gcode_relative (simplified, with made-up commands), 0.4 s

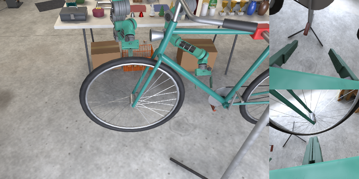R 398 -184 898, 72 0 -69, 0 -100 0, 0. L 374 367 626, 70 0 -72, 0 -100 0, 104. Base. Camera 1510 -225 1700, -73 4 -69, 6 100 0

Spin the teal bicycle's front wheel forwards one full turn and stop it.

M100 (base) -0.8 49.3 0.0
